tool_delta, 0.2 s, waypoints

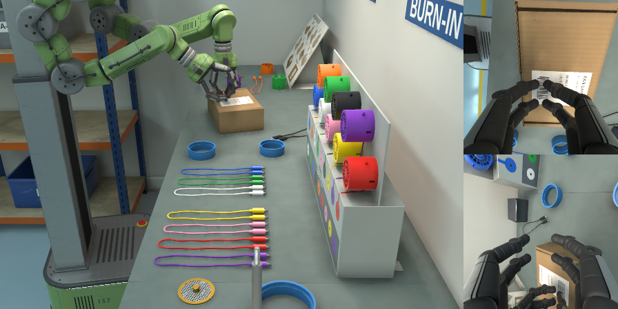R -19 440 1396, 75 66 -1, -66 74 -13, 34, tips 19 -25 146, 18 25 146, -18 25 147, -18 -25 147. L -35 496 1548, 1 100 0, 98 0 21, 5, tips 19 11 146, 18 -10 146, -18 -10 146, -18 10 146. Base. Camera 608, -1 43 90, 100 2 0

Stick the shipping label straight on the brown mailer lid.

R500500500500500500499t500500500i500500500m500500500r500500500 L523510474501500502513t500508500i500491500m500492500r500508500 B500501500
